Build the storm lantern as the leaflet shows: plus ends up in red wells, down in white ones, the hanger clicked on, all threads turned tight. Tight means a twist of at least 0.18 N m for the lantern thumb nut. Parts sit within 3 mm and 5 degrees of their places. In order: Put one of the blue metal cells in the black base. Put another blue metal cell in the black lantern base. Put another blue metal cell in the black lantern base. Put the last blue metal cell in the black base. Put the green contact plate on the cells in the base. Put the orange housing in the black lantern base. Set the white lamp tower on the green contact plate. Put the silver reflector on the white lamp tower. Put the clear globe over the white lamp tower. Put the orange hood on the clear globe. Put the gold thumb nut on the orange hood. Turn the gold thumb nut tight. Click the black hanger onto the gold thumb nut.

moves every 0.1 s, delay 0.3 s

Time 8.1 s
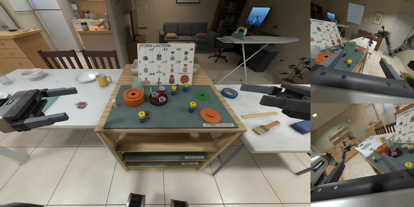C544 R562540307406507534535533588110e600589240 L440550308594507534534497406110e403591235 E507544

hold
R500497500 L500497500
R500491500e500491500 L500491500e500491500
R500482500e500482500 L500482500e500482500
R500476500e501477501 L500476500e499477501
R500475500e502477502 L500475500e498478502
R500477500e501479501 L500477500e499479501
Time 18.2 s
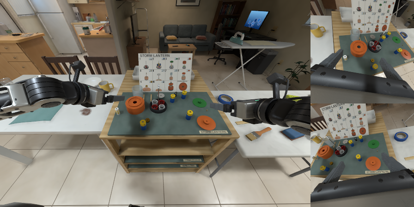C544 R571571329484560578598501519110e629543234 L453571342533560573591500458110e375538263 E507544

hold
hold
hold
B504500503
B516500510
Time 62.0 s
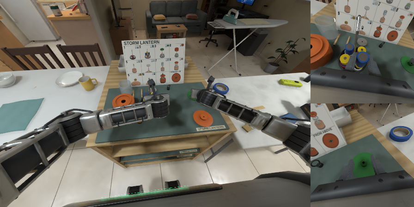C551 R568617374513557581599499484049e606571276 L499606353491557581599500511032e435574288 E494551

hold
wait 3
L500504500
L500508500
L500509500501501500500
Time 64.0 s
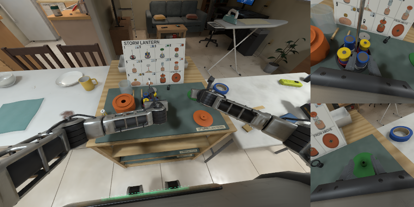C551 R568617374513557581599499484049e606571276 L499616353491556582599500511032e436577286 E494551

R500514505 L500498499
R500509503 L500491495
R500504501500499500460 L500484491
R501501500500500500460 L498479488
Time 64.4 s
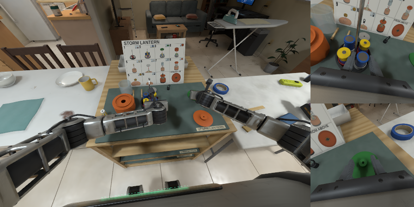C551 R568623377513557581599499484049e604573277 L499616353491556582599500511039e435577286 E494551

R501500500500500500460 L493478487499501500500
R499500500500500500490 L482480487499503500500
R499500500500500500490 L471483488500504500500
R499500500500500500490 L460487491500505501500
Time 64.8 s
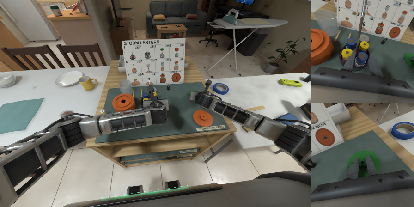C551 R568625377513557581599499485023e603573277 L498607348492557582600500510039e432576286 E494551

R500498500 L453491494500506500540
R499492500 L448495496500507500540
R497484500 L447496497500507500540
R490477498500499500500 L448496498500506500531
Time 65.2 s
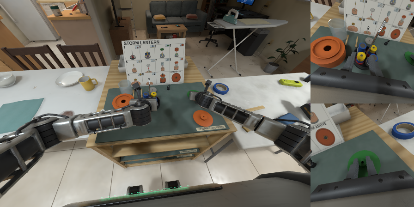C551 R568624377513557581599499485023e603573277 L482601343498557582600500502057e412571281 E494551

R481473495500498500500 L448497499500506500500
R472470493500497500500 L449499498500506500500
R465469492500496500500 L453499498500506500500
R461469491500496500500 L465500498500505500500
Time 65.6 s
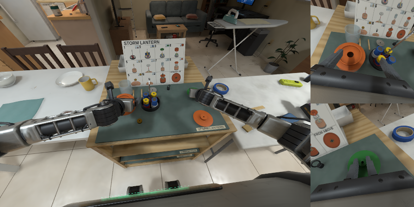C551 R563615376511557581599500486023e605571278 L459600342507557582600500492110e390561268 E494551

R461469490500496500500 L477501499
R461468491500496500500e484504513 L488501499499501500500
R461468491500496500500 L495500499
R461468491500496500500 L498500500
